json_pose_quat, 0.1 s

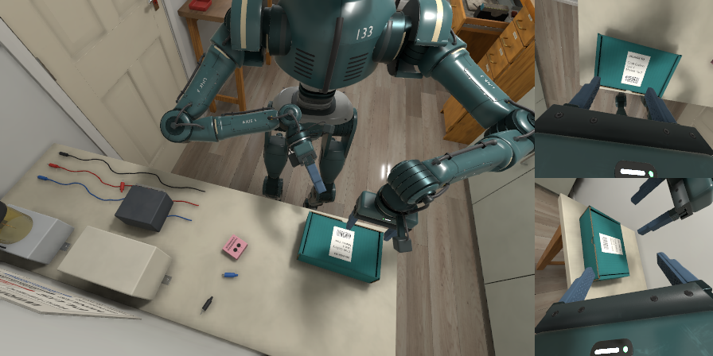R 374 11 178, 77 48 -42, 52 -10 85, 110. L 486 128 189, 7 -1 -100, -20 -98 0, 79. Base. Camera 713 -93 764, -51 -6 -86, -11 99 0
{"right": {"position": [0.374, 0.011, 0.178], "rotation": [0.171, 0.538, 0.649, 0.509], "gripper": 0.110}, "left": {"position": [0.486, 0.128, 0.189], "rotation": [0.004, 0.994, -0.100, 0.034], "gripper": 0.079}, "base": [0.000, 0.000, 0.000]}

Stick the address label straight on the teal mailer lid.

{"left": {"position": [0.494, 0.134, 0.210], "rotation": [0.003, 0.994, -0.100, 0.034], "gripper": 0.110}}
